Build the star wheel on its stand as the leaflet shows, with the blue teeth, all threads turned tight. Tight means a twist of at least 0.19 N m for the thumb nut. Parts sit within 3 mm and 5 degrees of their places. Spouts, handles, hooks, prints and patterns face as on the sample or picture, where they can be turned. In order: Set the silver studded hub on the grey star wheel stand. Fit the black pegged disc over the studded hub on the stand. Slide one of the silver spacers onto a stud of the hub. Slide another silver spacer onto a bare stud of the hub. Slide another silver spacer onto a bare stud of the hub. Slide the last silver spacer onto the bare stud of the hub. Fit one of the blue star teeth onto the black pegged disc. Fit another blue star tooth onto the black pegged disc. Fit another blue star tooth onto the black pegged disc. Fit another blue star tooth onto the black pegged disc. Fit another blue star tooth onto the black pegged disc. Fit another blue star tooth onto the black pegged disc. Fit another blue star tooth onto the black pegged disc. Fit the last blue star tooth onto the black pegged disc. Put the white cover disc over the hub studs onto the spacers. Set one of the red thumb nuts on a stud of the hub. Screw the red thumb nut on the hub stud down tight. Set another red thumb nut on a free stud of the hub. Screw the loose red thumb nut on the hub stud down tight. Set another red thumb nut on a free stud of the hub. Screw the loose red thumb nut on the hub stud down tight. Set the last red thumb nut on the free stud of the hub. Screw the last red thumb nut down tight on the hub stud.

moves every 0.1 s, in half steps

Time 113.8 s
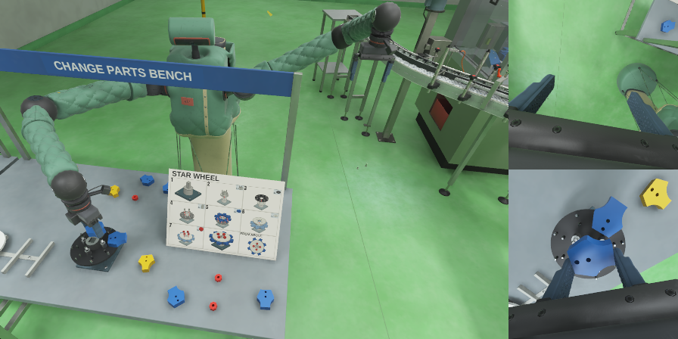C541 R373708403500600501584501446057e296651507 L612618517500600500400500506110e613612634

R558506433498494499500
R545530445
R525550470
R508554490
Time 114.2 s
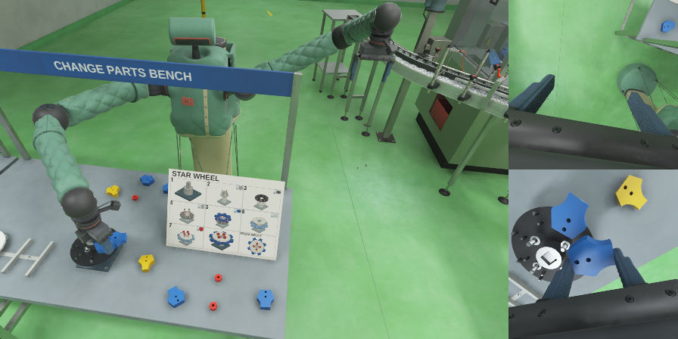C541 R382715392500600500585500448057e310655498 L612618516500600500400500506110e613612634

R495536503
R496514505
hold
R499496502500498500500
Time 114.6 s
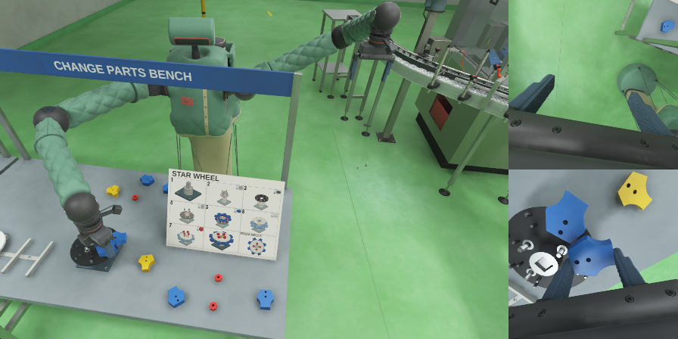C541 R382719393500600500585500448057e310657498 L611618517500600500400500506110e613612634

hold
hold
hold
hold
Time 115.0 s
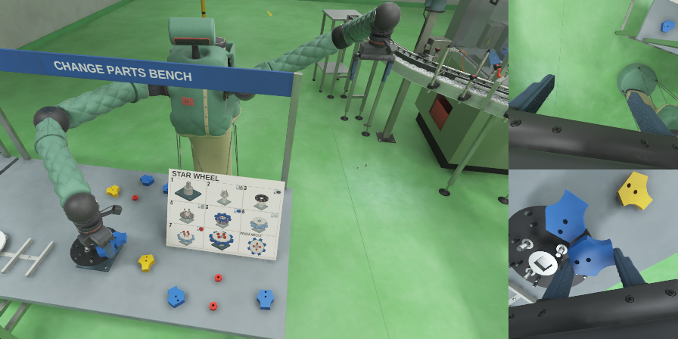C541 R382719392500600500586500449057e310657498 L612618517500600500400500506110e613612634

hold
R497496503
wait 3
R499498504
R499502502
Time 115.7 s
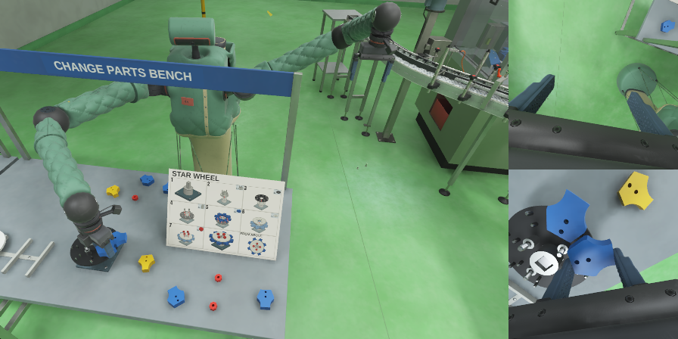C541 R381719393500600500586500449057e309657498 L612618517500600500400500506110e613612634

R499506502
R499508502
R499508502
R499508502
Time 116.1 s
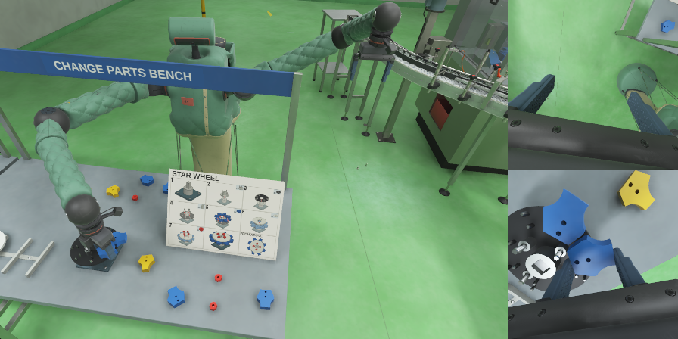C541 R382721392500600500586500449057e310659497 L612618517500600500400500506110e613612634

R499508504
R497508503
R497508503
R497510503
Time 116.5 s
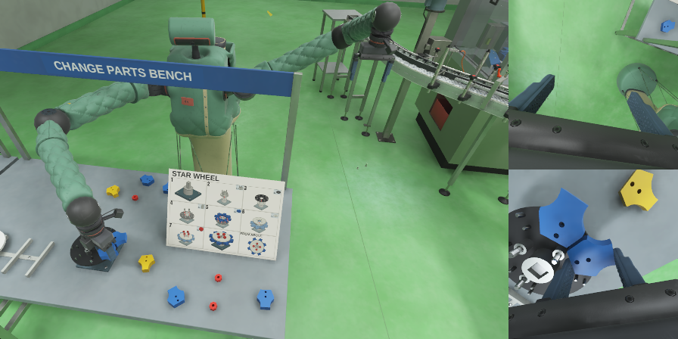C541 R382723393500600500586500449057e309660497 L612618517500600500400500506110e613612634

R497510501
R497504501
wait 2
R499500504500500500513
hold
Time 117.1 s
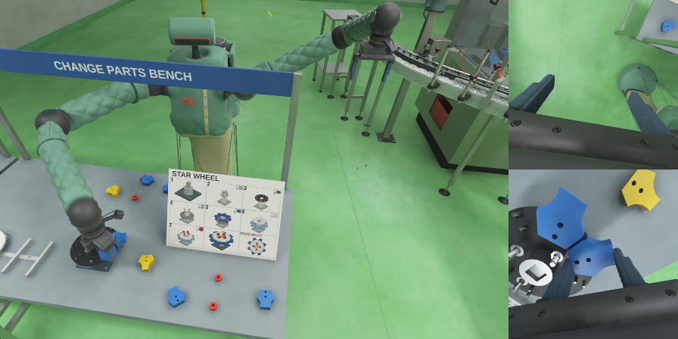C541 R382725393500600500586500449057e310660497 L612618517500600500400500506110e613612634

hold
hold
hold
hold
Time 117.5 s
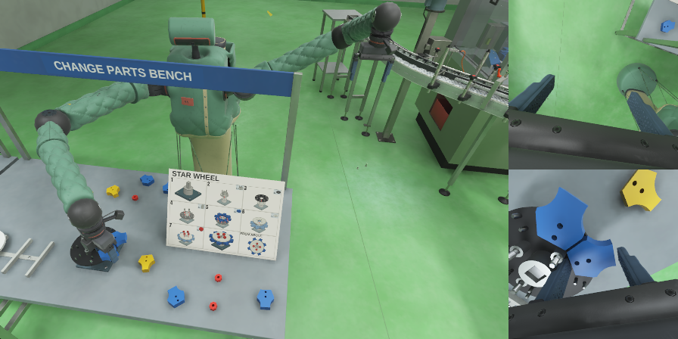C541 R382725393500600500586500449070e310661497 L611618517500600500400500506110e613612634

R499488502
R497474501
R497458501
R497446501
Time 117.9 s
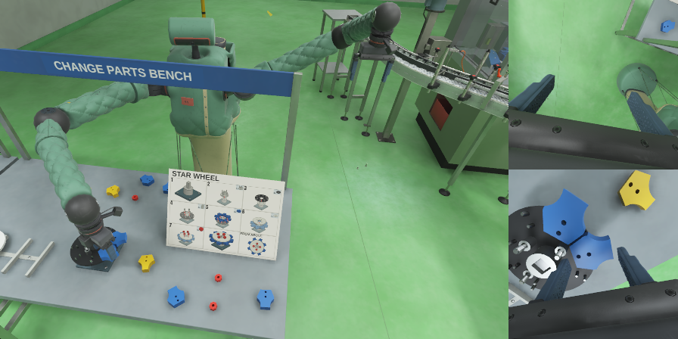C541 R382719393500600500586500449070e310659497 L612618517500600500400500506110e613612634

R500446519500504500500
R504462552500512500500e481478513
R507482582500520500500
R508498597500526500500
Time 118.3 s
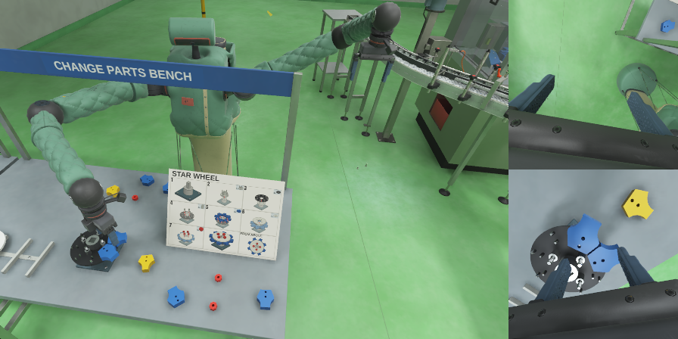C541 R383713405500600500580500440070e303653502 L612618517500600500400500506110e613612634

R510508604500530500500
R511514602501532498500
R514516606501534498500e462502525
R516516604501534498500e467496525
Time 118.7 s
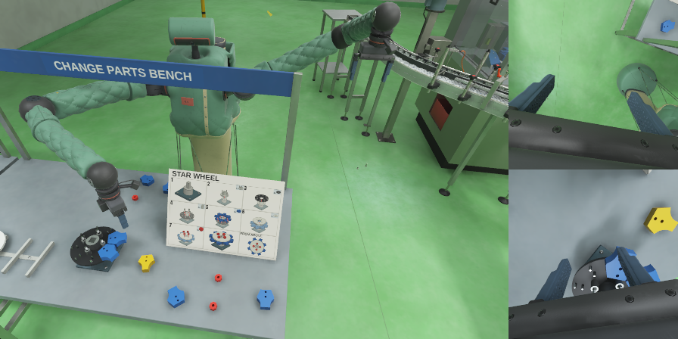C541 R386716426500600499563500423070e292653509 L611618517500600500400500506110e613612634

R520516606503536499500e472500520
R521516602503538499500
R526516601500540500500
R530516600500540500500
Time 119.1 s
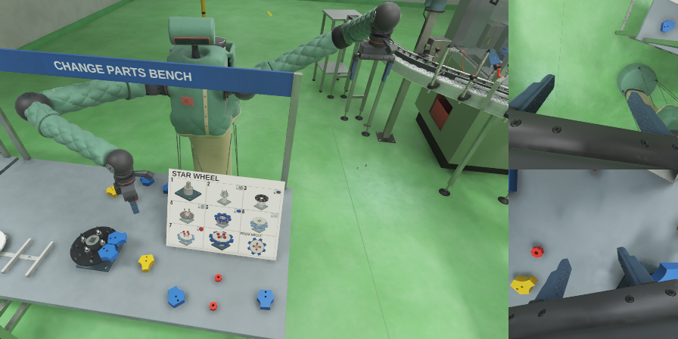C541 R391720448500600499539499408070e285653515 L611618517500600500400500506110e613612634

R535514600502538501500
R538514597503538499500e503498499
R542516596501536498500
R545514595500536500500
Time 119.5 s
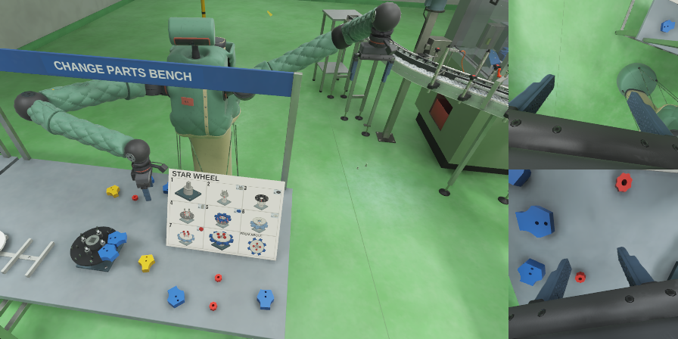C541 R400724468500600499513499401070e284652516 L612618517500600500400500506110e613612633

R545516593502532501500
R546518591501530498500e523504480
R545524588501528498500e528504478
R538530576500522500500
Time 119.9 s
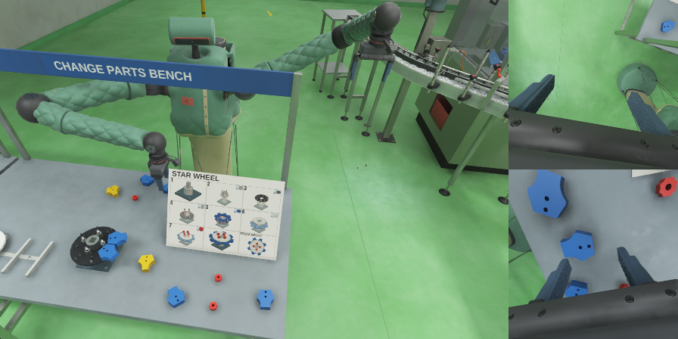C541 R410729486500600500492500400070e287652513 L612618517500600500400500506110e613612633

R525534552500514500500
R512530529501508498500
R501518509
R499508504
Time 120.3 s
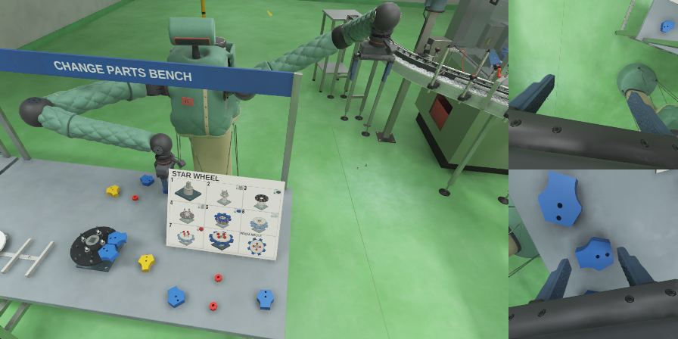C541 R412734491500600500486500401070e289656511 L611618517500600500400500506110e613612633

hold
hold
hold
hold
hold
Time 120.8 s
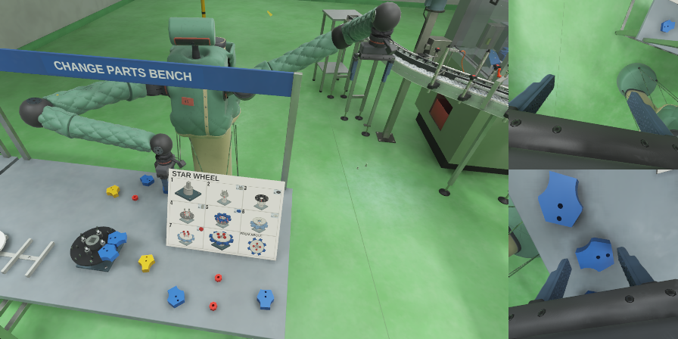C541 R413734491500600500487500401070e290656510 L612618517500600500400500506110e613612633

R498498499
hold
hold
R499498502
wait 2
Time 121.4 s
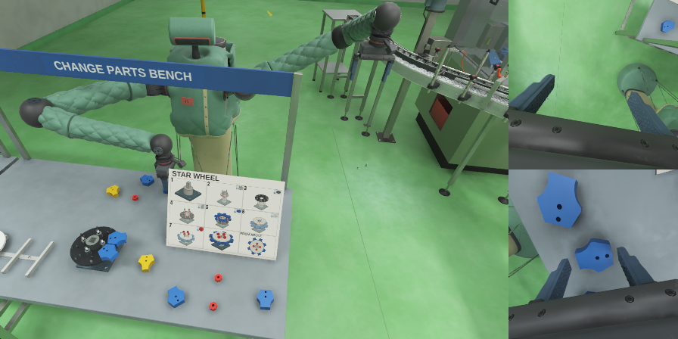C541 R413734491500600500487500401070e290656510 L612618517500600500400500506110e613612633

R497506501
R499518502
R499528502
R499532502
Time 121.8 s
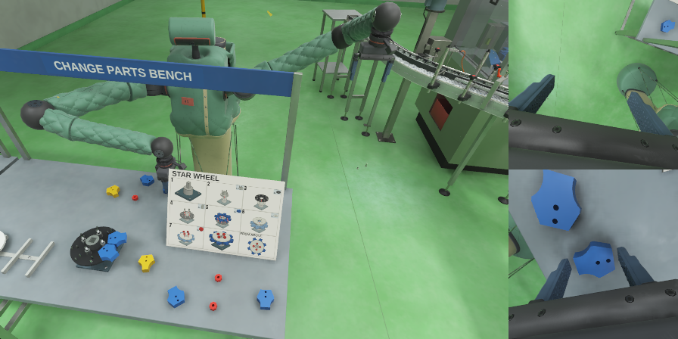C541 R413739491500600500487500401070e290658510 L612618517500600500400500506110e613612633

R497524501
hold
hold
hold
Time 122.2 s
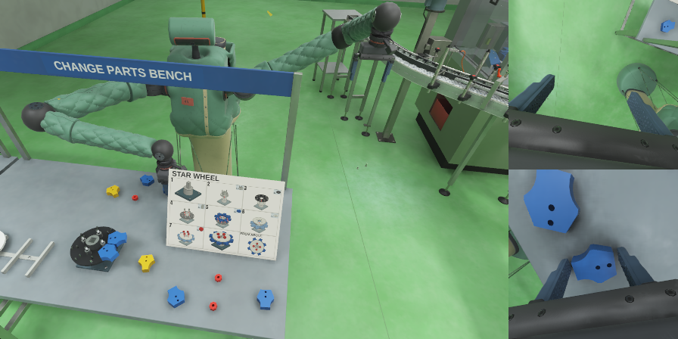C541 R413741491500600500487500401070e290660509 L612618517500600500400500506110e613612633

R499498502500500500460
R499498502500500500460
R497498501500500500460
R497498501500500500490
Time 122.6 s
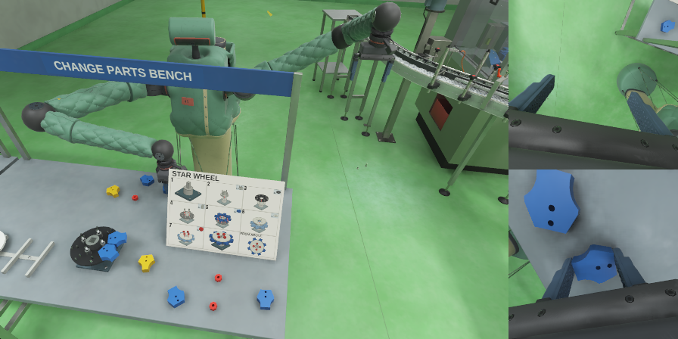C541 R413741491500600500487500401057e290660509 L612618517500600500400500506110e613612633

R497490501500500500490
R499478502500500500490
R493464489500502500500e502480501
R480452464500506500500e493472508
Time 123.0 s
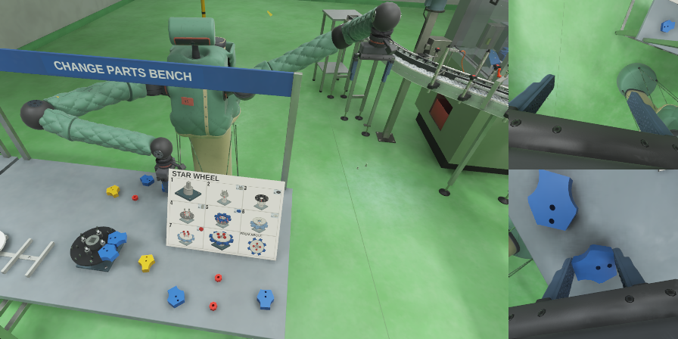C541 R412737489500600500486500401057e290658510 L612618517500600500400500506110e613612633

R467448439500510500500
R460454424500512500500
R454458415500514500500
R454464415500514500500e494490506
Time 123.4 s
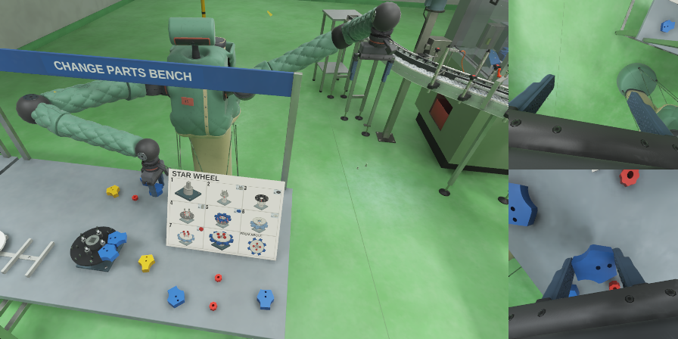C541 R403727472500600501476501403057e286654514 L611618517500600500400500506110e613612633

R457466414497516501500e497488503
R457466414497516501500e502486501
R455466414500516500500
R453462411500518500500
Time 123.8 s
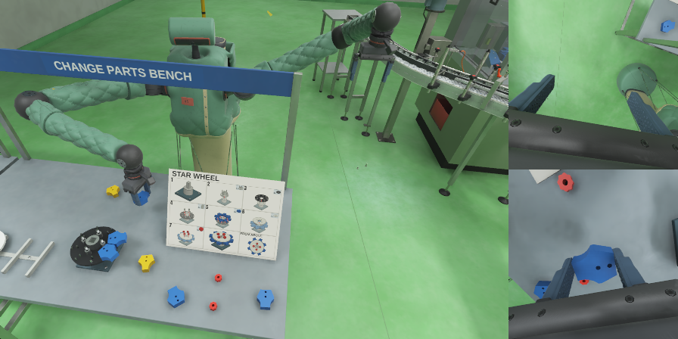C541 R394721453500600501465501406057e285651515 L612618517500600500400500506110e613612633

R455466414497518501500
R455466414497516501500
R454468415500514500500e520492485
R453468411500514500500e522490484
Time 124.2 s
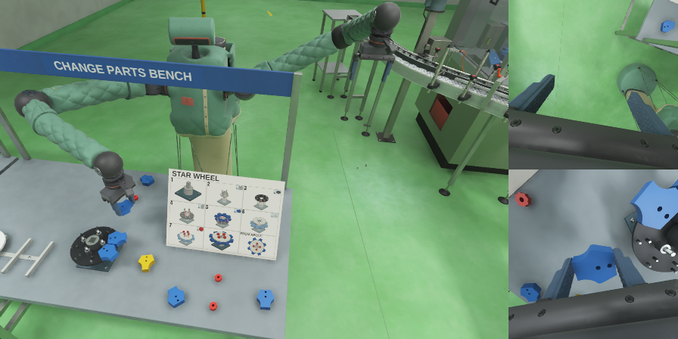C541 R386715436500600501455501411057e286650514 L611618517500600500400500506110e613612634

R458474417498512499500
R462488424497512501500
R469510446
R485534474
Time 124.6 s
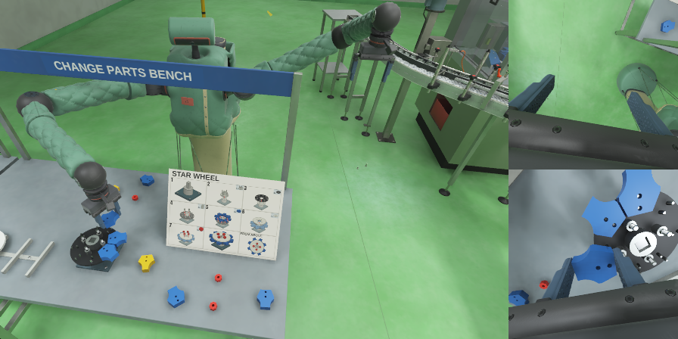C541 R378714420500600500448500414057e290650511 L612618517500600500400500506110e613612634

R495540496
R499524504
hold
hold
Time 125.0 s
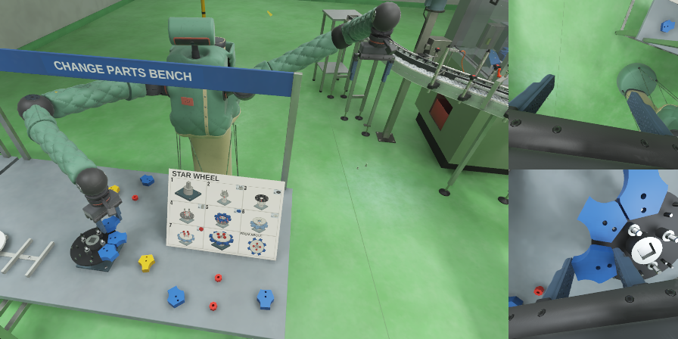C541 R378719420499600500449500414057e290652511 L611618517500600500400500506110e613612634

hold
hold
R500500500
R500504500
R500508500
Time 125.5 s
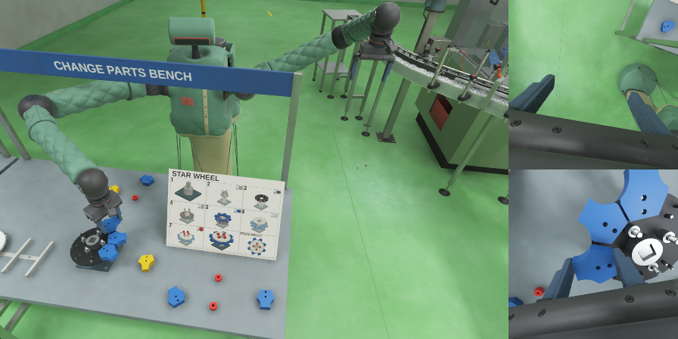C541 R378719419499600500449500414057e290653510 L612618517500600500400500506110e613612634

R499508502
R499508504
R497510503
R497510501
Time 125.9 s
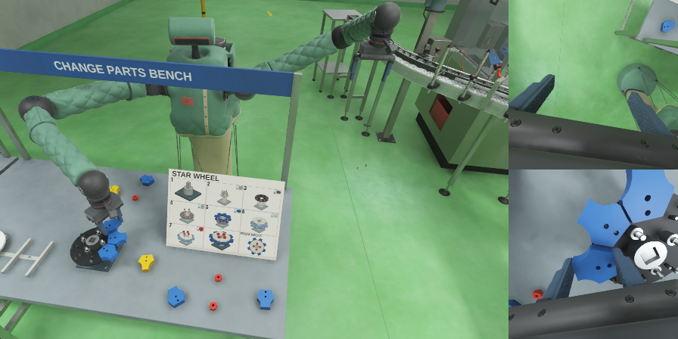C541 R378721419499600500449500414057e290654510 L612618517500600500400500506110e613612634

R497510501
R499508502
R499508504
R499504502
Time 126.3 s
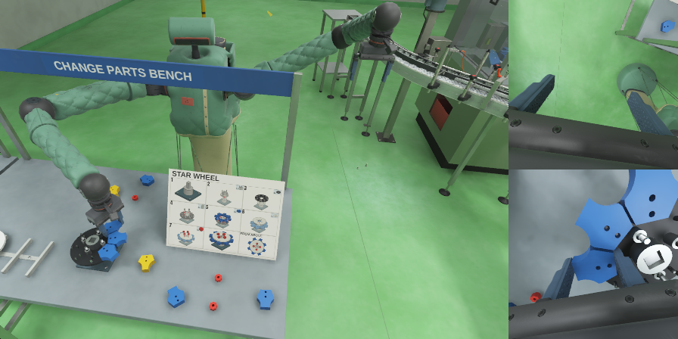C541 R378724419499600500449500414057e290655510 L612618517500600500400500506110e613612634

hold
R497500501
hold
R497500501500500500513
hold
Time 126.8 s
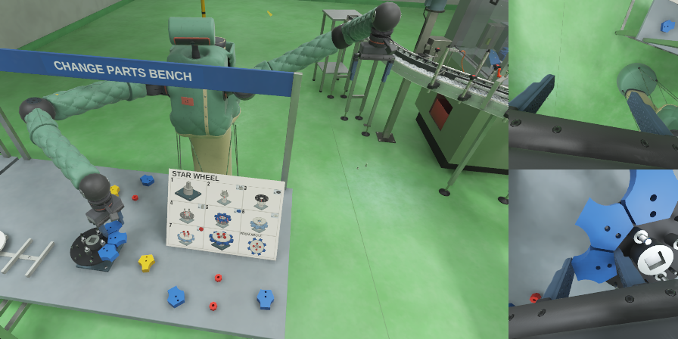C541 R378724419500600500449500414061e290655510 L612618517500600500400500506110e613612634

hold
hold
R499494504
R499484504
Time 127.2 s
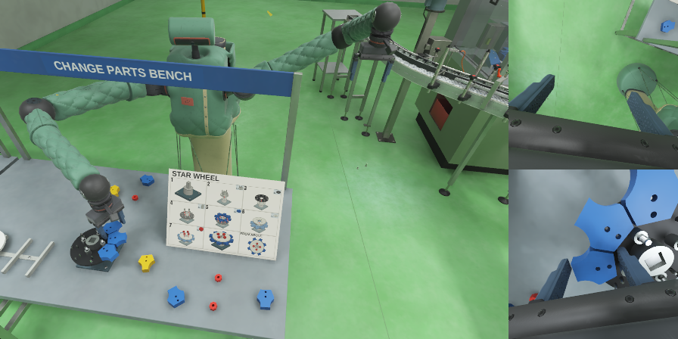C541 R378725419499600500449500414070e290655510 L612618517500600500400500506110e613612634

R497470501e510486495
R497456501
R499444504
R501450530501490498500
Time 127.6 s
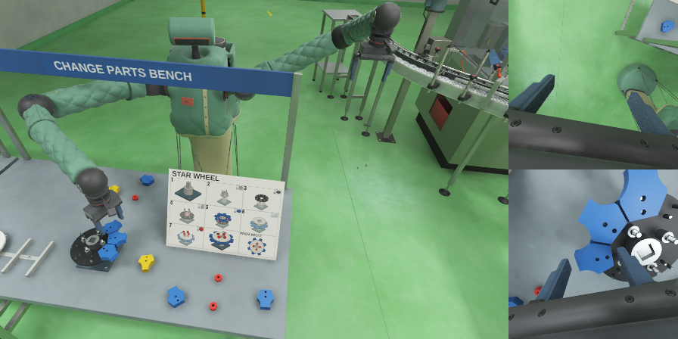C541 R378717419500600500449500414070e290651511 L612618517500600500400500506110e613612634

R502468566500476500500
R503492594500464500500
R503506606500454500500e460504533
R503516606501448498500e462508532
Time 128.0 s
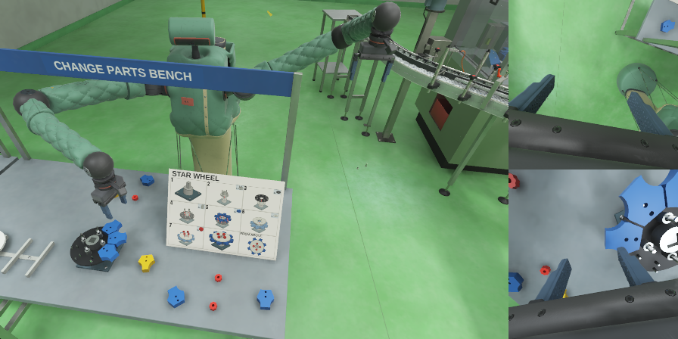C541 R379714436500600500471499404070e282650518 L611618517500600500400500506110e613612634

R506520609503444499500e465510531
R506522609502440501500
R505520607500438500500
R504520609500438500500
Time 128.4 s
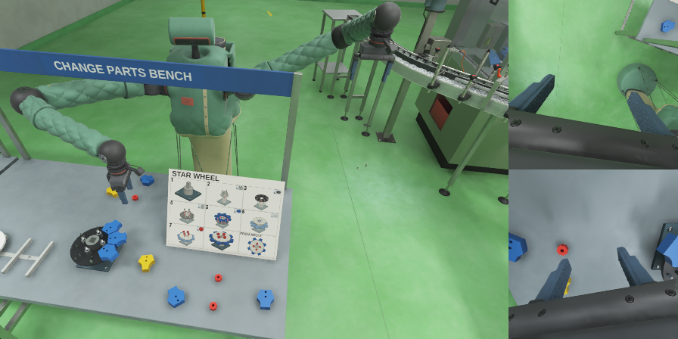C541 R381719459500600499514499401070e273652526 L612618517500600500400500506110e613612633

R504520611503438499500e475516525
R505520607503440499500e477510524
R505520607502442501500e480512521
R506524609502444501500e481518519
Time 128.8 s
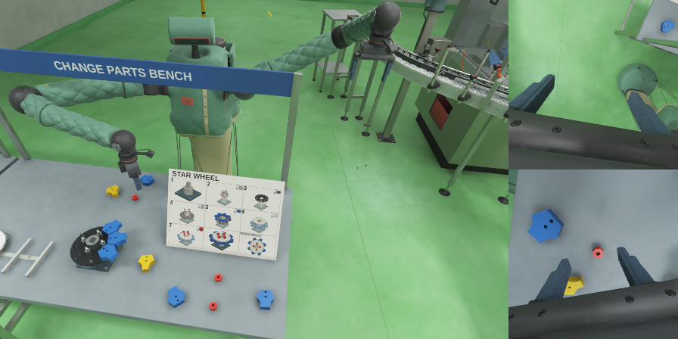C541 R382723482500600500556500417070e267655532 L611618517500600500400500506110e613612633

R506524605501448498500e483518520
R504530596501456498500e486516517
R502536583502464501500
R502534553502478501500
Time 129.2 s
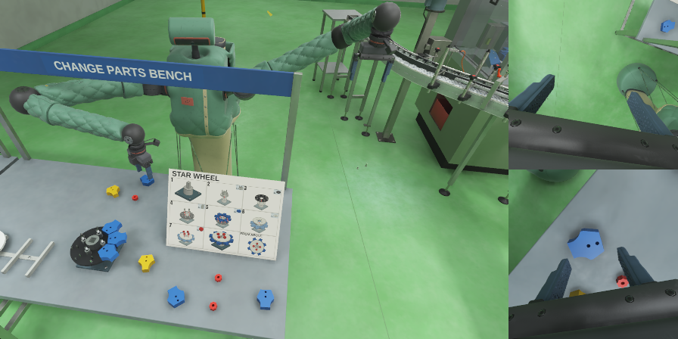C541 R383730502500600500580500440070e263658537 L612618517500600500400500506110e613613633

R501528523
R498518506
R497506501500500500500
hold
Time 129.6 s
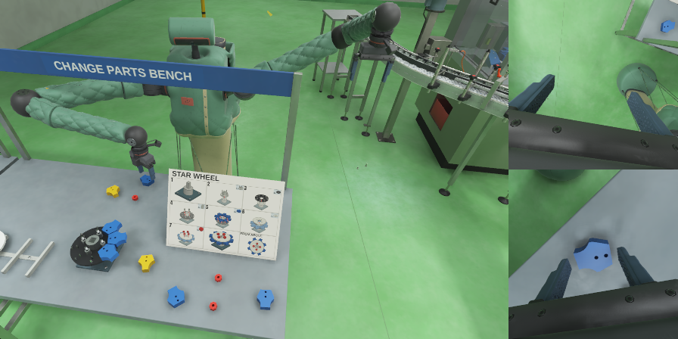C541 R383734504500600500582500443070e263661537 L612618516500600500400500506110e613612633

hold
R499508504
R496520505
R497530503
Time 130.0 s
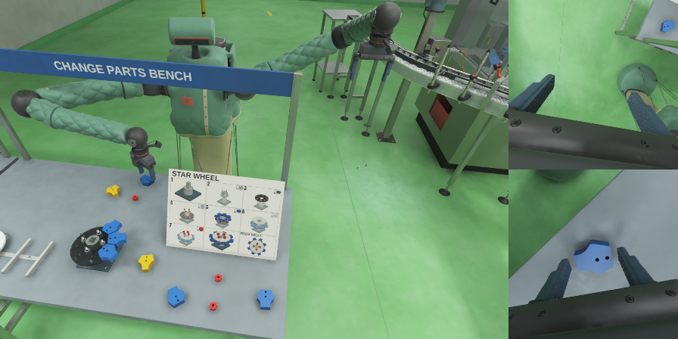C541 R383737505500600500582500443070e263662537 L612618517500600500400500506110e613612633

R497530501
R499520502
hold
hold
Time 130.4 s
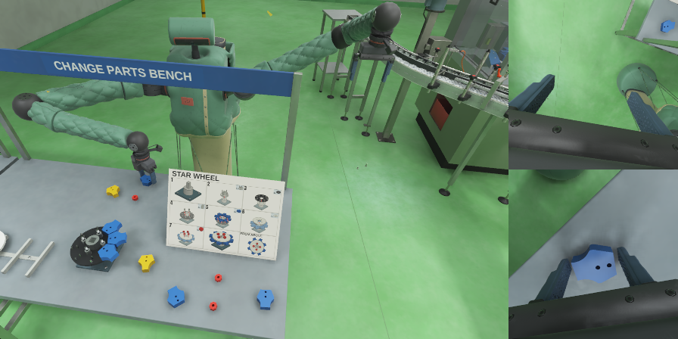C541 R383741505500600500582500443070e263665536 L611618517500600500400500506110e613612633

hold
R497498501500498500460
R497498501500498500460
R497498501500500500460
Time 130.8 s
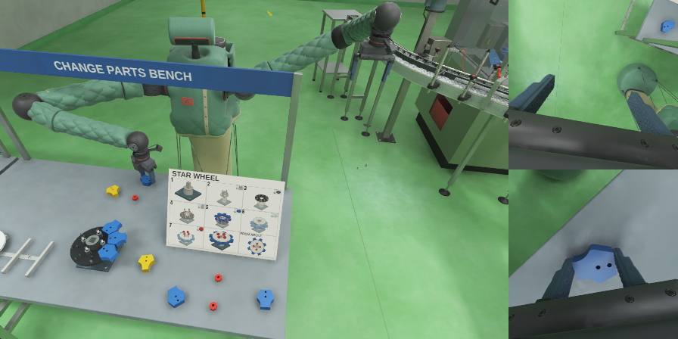C541 R383741505500600500583500444057e263665536 L612618517500600500400500506110e613612633

R499498502500502500460
R499498502500500500490
R499498504498500499490
R497490503499500497490e502492501
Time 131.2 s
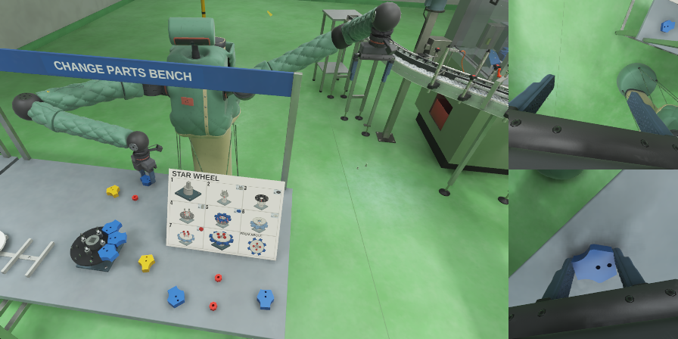C541 R383741505500600500582500443057e263665536 L612618517500600500400500506110e613612633

R497478501
R492464485500500500500
R483452456
R473450428500498500500
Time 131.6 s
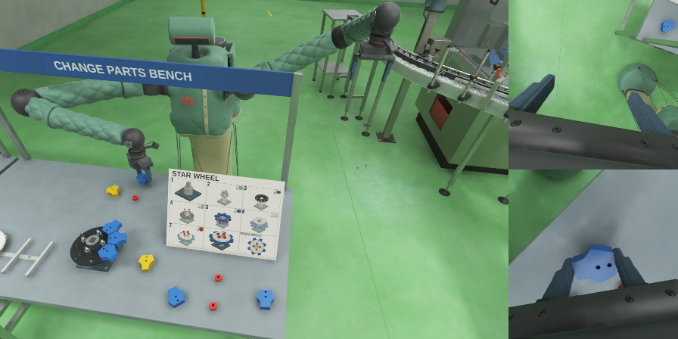C541 R381733499500600500582500443057e262661538 L612618517500600500400500506110e613612633

R466458411e502478501
R462466403
R462466403500498500500
R464468404
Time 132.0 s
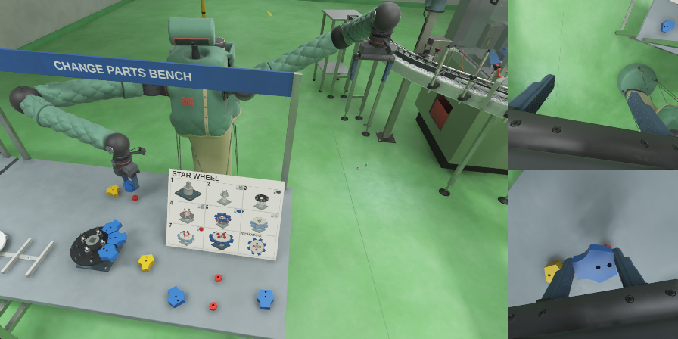C541 R374726478500600501583500445057e263658538 L612618517500600500400500506110e613613633

R463468402497498501500e518490478
R462470403497498501500e521488475
R463470402e518488477
R462472403498498499500e524492472
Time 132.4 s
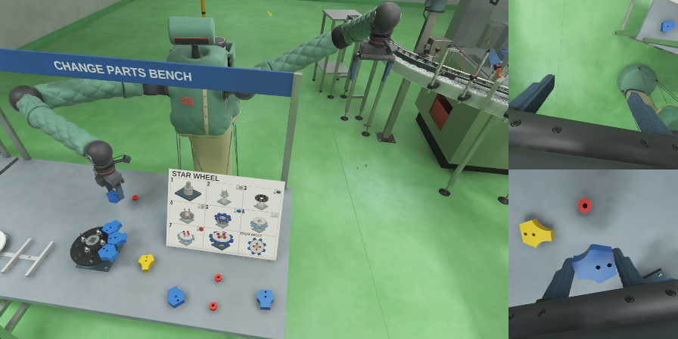C541 R366721457500600501584500446057e265655534 L612618517500600500400500506110e613612633

R462470403
R462470403498498499500
R463468402500496500500
R462470403e539492458
